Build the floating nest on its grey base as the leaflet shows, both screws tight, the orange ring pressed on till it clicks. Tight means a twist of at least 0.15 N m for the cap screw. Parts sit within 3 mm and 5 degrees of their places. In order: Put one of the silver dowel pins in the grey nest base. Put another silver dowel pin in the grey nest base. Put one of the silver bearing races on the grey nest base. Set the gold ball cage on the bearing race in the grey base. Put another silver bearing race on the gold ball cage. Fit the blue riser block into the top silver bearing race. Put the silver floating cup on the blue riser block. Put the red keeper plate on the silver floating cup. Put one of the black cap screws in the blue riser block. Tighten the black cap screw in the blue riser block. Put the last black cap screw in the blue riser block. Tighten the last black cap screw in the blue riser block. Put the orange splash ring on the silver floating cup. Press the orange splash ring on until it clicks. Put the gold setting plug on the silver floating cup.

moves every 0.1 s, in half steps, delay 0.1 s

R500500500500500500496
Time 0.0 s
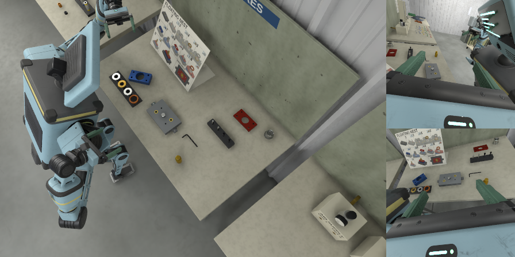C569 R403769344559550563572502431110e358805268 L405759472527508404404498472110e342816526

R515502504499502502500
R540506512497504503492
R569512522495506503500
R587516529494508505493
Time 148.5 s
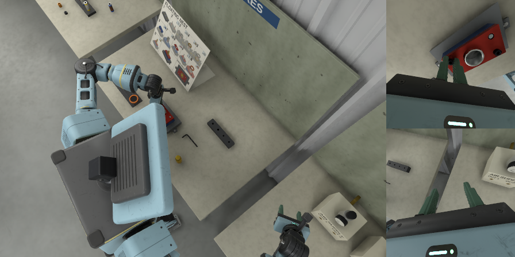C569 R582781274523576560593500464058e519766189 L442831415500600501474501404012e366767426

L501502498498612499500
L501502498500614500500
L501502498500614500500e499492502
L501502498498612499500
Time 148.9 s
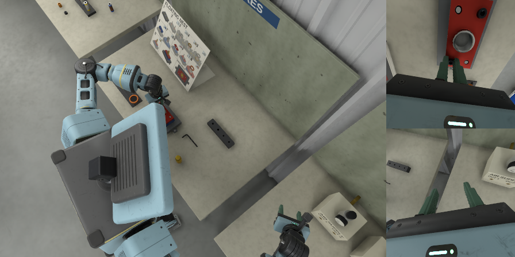C569 R582781274523576560593500464058e519766189 L442831415500600501411500455012e366767426

L501502498498612499500
L501502498501614498500
L501502498501614498500
L501502498499612498500
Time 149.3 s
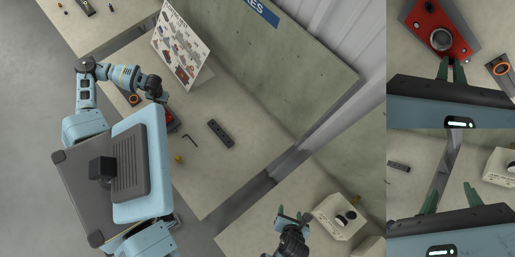C569 R582781274523577560593500464058e519766189 L442831415500600501407500537012e366766426

L501502498499612498500
L501502498501612498500
L501502498501612498500
L501502498498604499500e499490502
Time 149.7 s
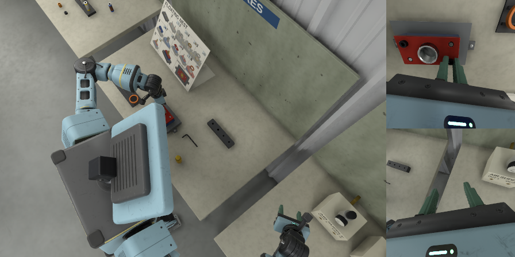C569 R582781274523576560593500464058e519766189 L442831415500600501464499593012e366766426

L501502498498566499500
L501502498498524499500
hold
hold
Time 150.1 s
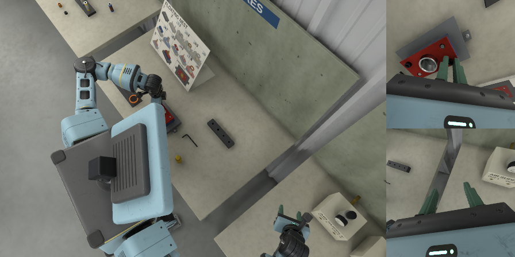C569 R582781274523576560593500464058e519766189 L442831415500600500504500600012e366765426

L501502498498500499510
hold
hold
hold
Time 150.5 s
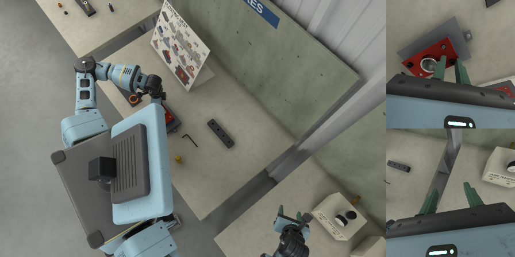C569 R582781274523576560593500464058e519766189 L442831415500600500504500600022e366765426

L501502504500492500500
L501502504500452500500
L499502504500410500500
L498502501500390500500
L498502499499386502500
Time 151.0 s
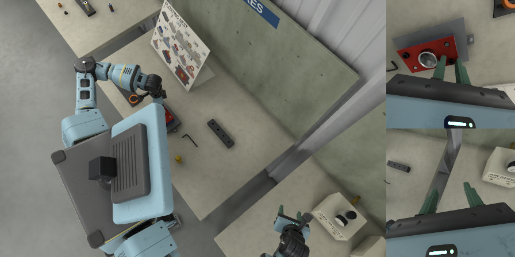C569 R582781274523576560593500464058e519766189 L442831415501600500471500596022e366765426

L500502500499388502500
L500502500499388502500
L499502498500388500500
L499502498500388500500
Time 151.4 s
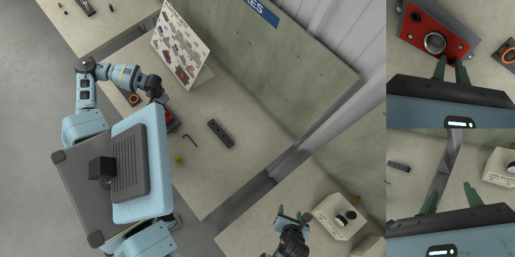C569 R582781274523576560593500464058e519766189 L442831415500600501410500543022e366766426

L498502499498388499500
L502502499498388499500e502496501
L502502501500388500500
L501502498500388500500
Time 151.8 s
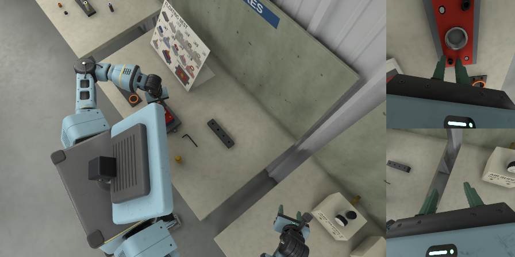C569 R581781274523576560593500464058e518766189 L442831415500600500408500461022e366766426

L499502498499388502500
L500502500499388502500
L499502502500388500500
L498502501500388500500
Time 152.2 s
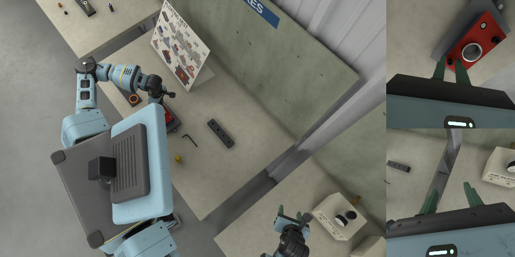C569 R582781274523576560593500464058e518766189 L442831415499600500467500406022e366767426

L498502501499386502500
L498502501499386502500e502500501
L500502500500388500500
L498502499500390500500
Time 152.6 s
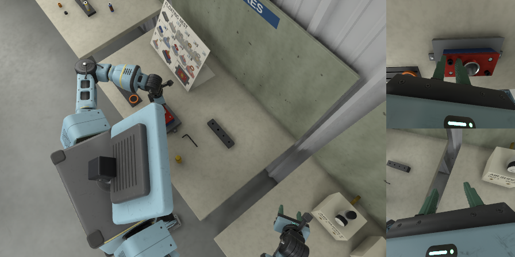C569 R582781274523576560593500464058e518766189 L442831415499600500549500413022e366768426

L498502499499388502500
L498502499498386501500
L500502500498388501500e500498500
L500502500499388502500
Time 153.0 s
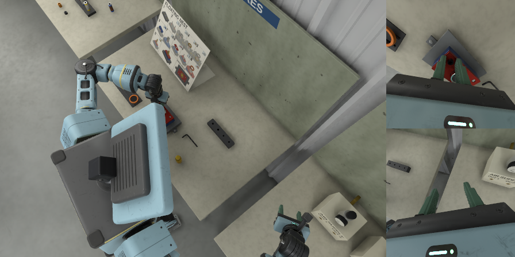C569 R582781274523576560593500464058e519766189 L442831415500600500597500477022e366768426

L499502498499388502500
L499502496500386500500
L500502500500386500500
L499502502499396502500
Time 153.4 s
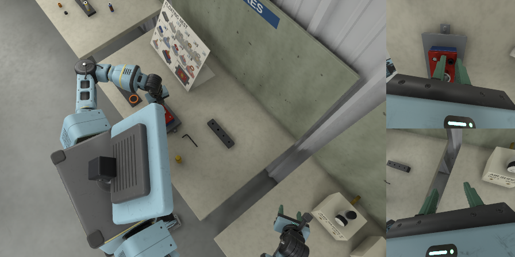C569 R582781274523576560593500464058e518766189 L442831415500600500582500557022e366768426

L499502504499436502500
L499502502500476500500
hold
L498502501
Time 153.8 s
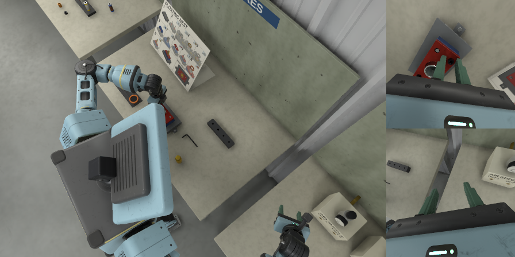C569 R582781274523576560593500464058e518766189 L442831415500600500544500590022e366769425

L498502501500500500478
hold
hold
hold
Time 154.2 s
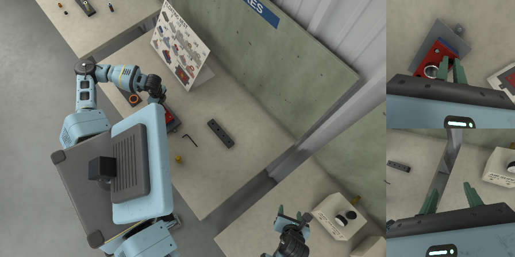C569 R582781274523576560593500464058e519766189 L442831415501600500544500590012e365769425

L500502500499510502500
L500502500500548500500
L500502500500588500500e501492502
L500502500500608500500
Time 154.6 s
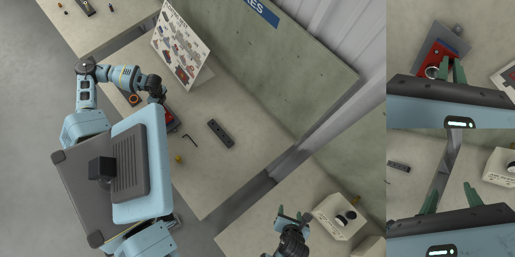C569 R582781274523576560593500464058e518766189 L442831415500600500557500583012e365769425

L500502500500614500500
L500502500501616498500
L500502500501614498500
L500502500500614500500
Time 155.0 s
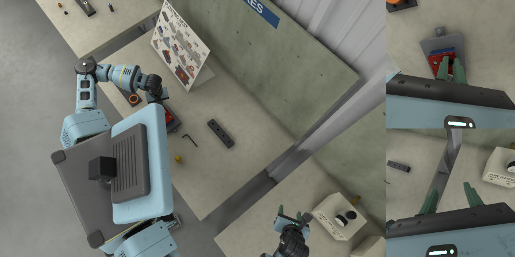C569 R582781274523576560593500464058e519766189 L442831415500600500599500515012e366768426

L500502500500612500500
L500502500498612499500
L500502500498614499500e501492502
L500502500501612498500
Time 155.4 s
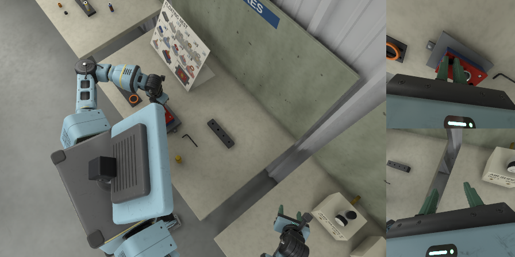C569 R582781274523576560593500464058e519766189 L442831415499600500577501437012e366768426

L500502500501612498500
L500502500499612498500
L500502500498612499500
L500502500500612500500
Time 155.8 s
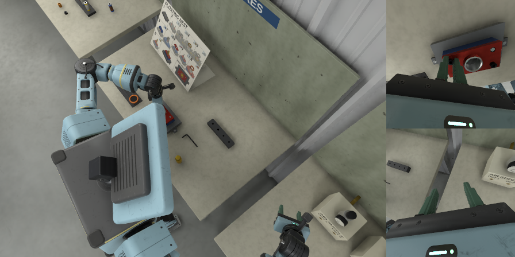C569 R582781274523576560593500464058e519766189 L442831415500600500505500400012e366767426

L500502500500614500500
L501502498500612500500
L501502498501612498500
L501502498499612498500e500492500
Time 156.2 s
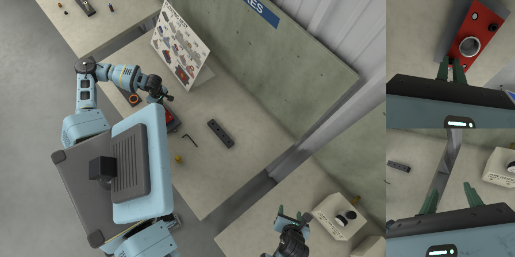C569 R582781274523576560593500464058e519766189 L442831415499600501429500430012e366767426

L501502498500612500500
L501502498500612500500
L501502498498612499500
L501502498499612498500
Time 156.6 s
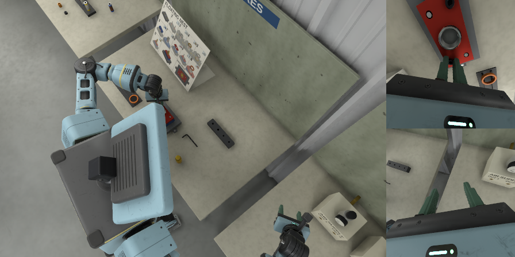C569 R582781274523576560593500464058e519766189 L442831415500600501400500506012e366766426

L501502498501612498500
L501502498499614498500
L501502498499612498500e502492501
L501502498499612498500
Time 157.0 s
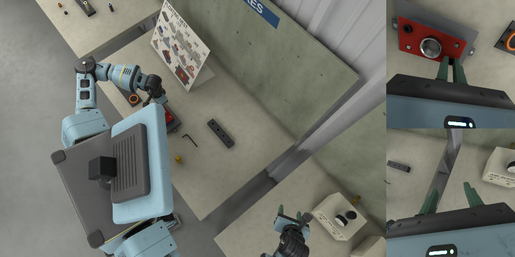C569 R582781274523576560593500464058e519766189 L442831415500600500438500578012e366766426

L501502498501604498500
L501502498500566500500
L501502498498524499500
hold
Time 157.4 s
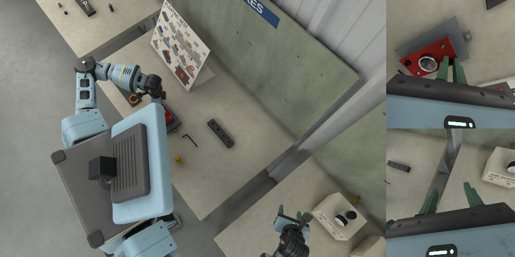C569 R582781274523576560593500464058e519766189 L442831415500600500502500600012e366765426

hold
L501502498498500499510
hold
hold
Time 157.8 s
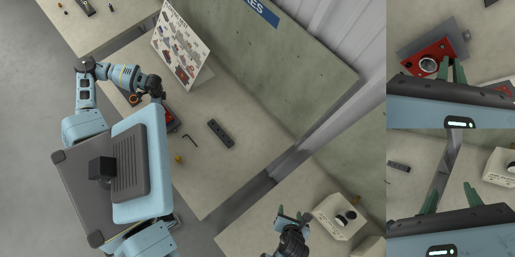C569 R582781274523576560593500464058e519766189 L442831415500600500504500600015e366765426

hold
L501502504500490500500
L501502504500452500500
L499502502500412500500
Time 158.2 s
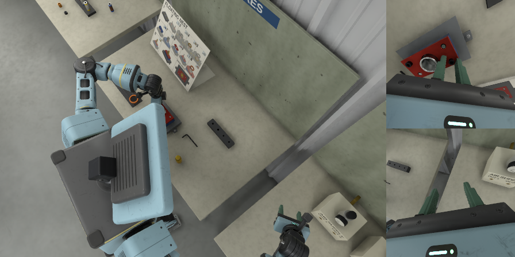C569 R582781274523576560593500464058e519766189 L442831415500600500498500600022e366765426

L498502501499392502500
L498502499499390502500
L500502500500390500500
L498502499500390500500
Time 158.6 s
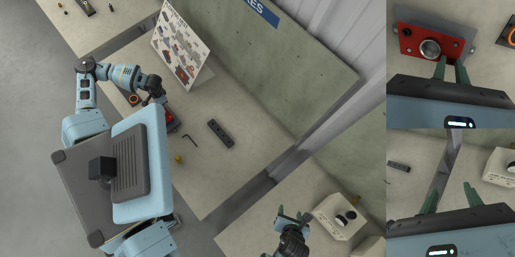C569 R582781274523576560593500464058e519766189 L442831415500600500428500570022e366766426

L498502499500390500500e500496500
L501502498500390500500
L501502498498390499500
L501502498498390499500
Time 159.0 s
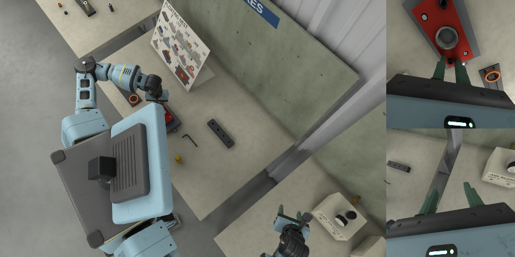C569 R581780274523576560593500464058e518765189 L442831415500600501400500495022e366766426

L500502500500388500500
L501502498500390500500
L500502500500390500500
L499502502499390502500
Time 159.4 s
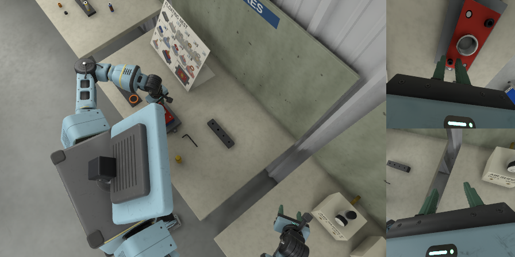C569 R582781274523576560593500464058e518766189 L442831415500600501436500423022e366767426

L501502502500390500500e502496501
L499502502500390500500
L498502499499388502500
L498502499499390502500
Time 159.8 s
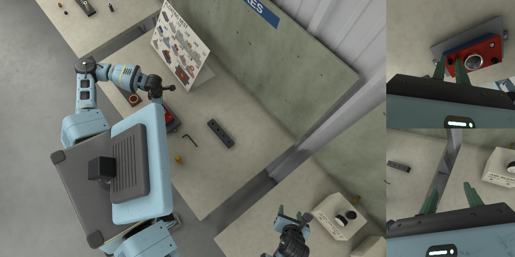C569 R582781274523576560593500464058e518765189 L442831415500600500513500401022e366767426

L498502499500390500500
L498502499500390500500
L498502499498390501500
L500502500498398501500
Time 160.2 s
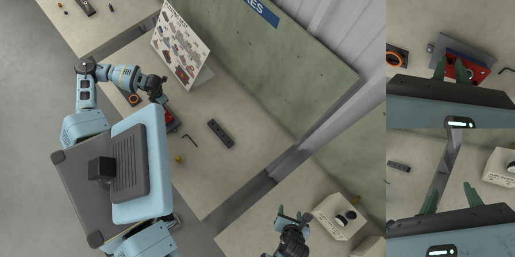C569 R582781274523576560593500464058e518765189 L442831415500600500582500442022e366768426

L500502500499436502500
L499502498500476500500
hold
hold
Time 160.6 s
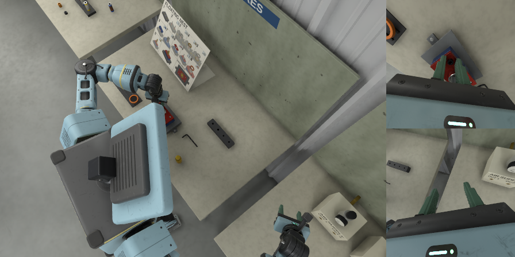C569 R582781274523577560593500464058e518765189 L442831415500600500598500478021e366768425

L500502500500502500479
hold
hold
hold
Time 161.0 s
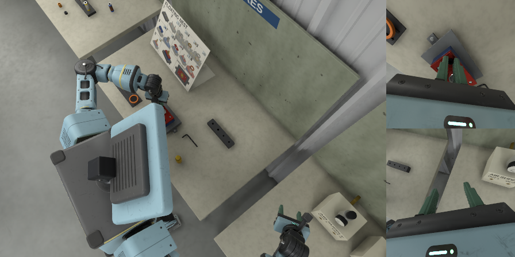C569 R582781274523576560593500464058e518765189 L442831415500600500597500478012e366768425

L500502500500508500500
L500502500500544500500e503492503
L500502500500584500500
L500502500500606500500
L500502500500610500500
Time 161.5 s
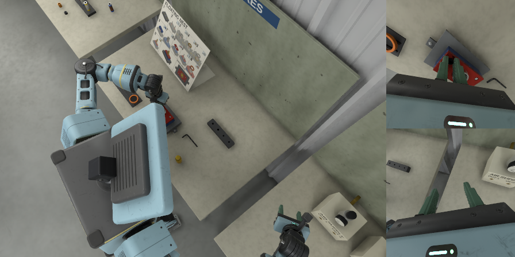C569 R581781274523577560593500464058e519766189 L442831415499600500586500449012e366767426

L502502501499608498500
L502502501499608498500
L502502501500608500500
L502502501500608500500
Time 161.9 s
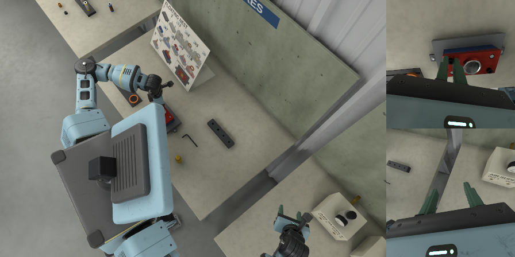C569 R581780274523576560593500464058e519766189 L442831415499600500523500403012e366767426

L502502499499608498500
L502502499499608498500e502492501
L502502499500608500500
L502502499500610500500
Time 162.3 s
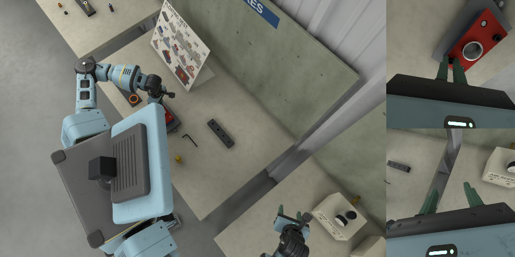C569 R581780274523576560593500464058e519766189 L442831415500600501446500416012e366767426

L501502498498610499500
L501502498498608499500
L501502498499608498500
L501502498499608498500
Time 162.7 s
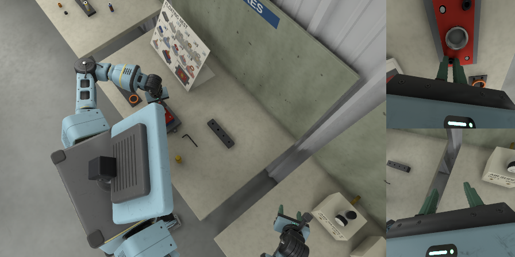C569 R582781274523577560593500464058e519766189 L442831416500600501402500480012e366766426

L501502498500606500500
L501502498500608500500
L500502500501608498500e502492501
L502502501499600498500
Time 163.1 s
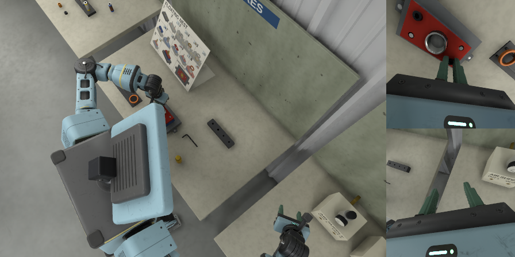C569 R582781274523576560593500464058e519766189 L442831415500600501417499556012e366766426

L502502501498564499500
hold
L502502501501506498500
hold
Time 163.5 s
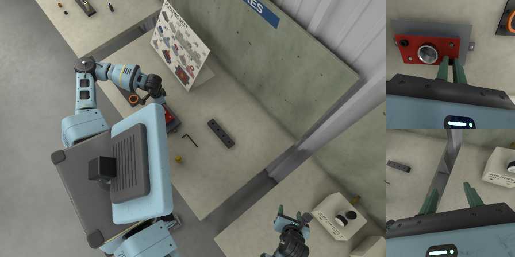C569 R581781274523576560593500464058e519766189 L442831415500600500452500588012e366765426

hold
L502502501500530500500
L502502501500558500500
L502502499501570498500
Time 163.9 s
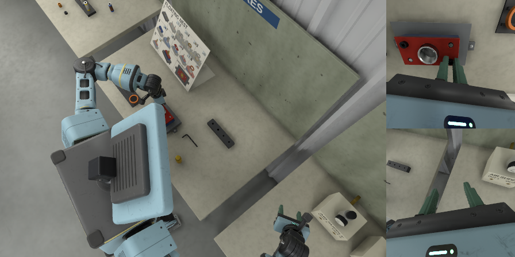C569 R581781274523576560593500464058e519766189 L442831415500600500461500592012e366765426

L502502499501566498500
L502502499498542499500
hold
hold
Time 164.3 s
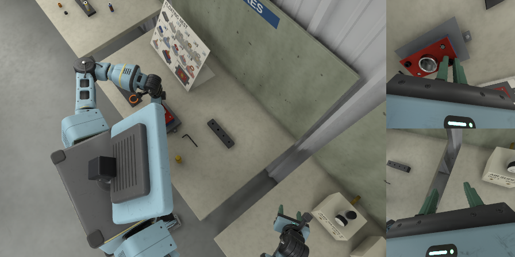C569 R581781274523576560593500464058e519766189 L442831415500600500502500600012e366765426

hold
L502502499501500498510
hold
hold
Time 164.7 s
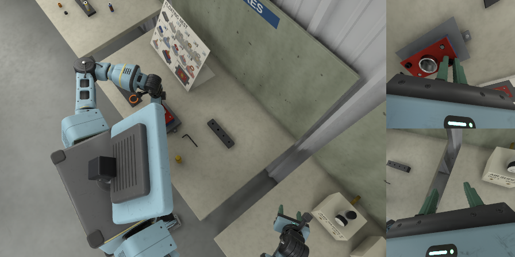C569 R581781274523576560593500464058e519766189 L442831415500600500504500600019e366765426

hold
L502502501498476499500
L502502501498436499500
L500502500499406502500
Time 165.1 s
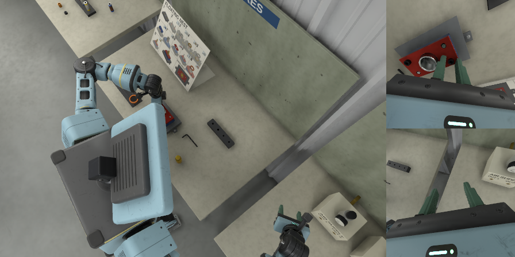C569 R582781274523576560593500464058e518766189 L442831415501600500491500600022e366765426

L498502499499396502500
L498502499500396500500
L498502499500398500500e498492501
L498502499498398499500
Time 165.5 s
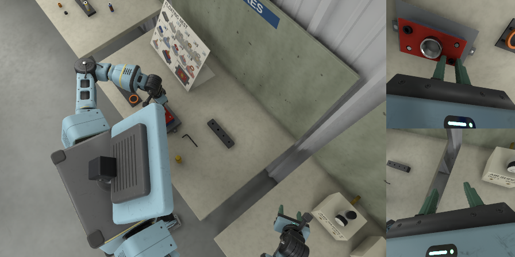C569 R582781274523576560593500464058e519766189 L442831415500600501425500566022e366766426

L500502500498396499500
L498490499499420502500
L498468499500462500500
L493456502496484499504
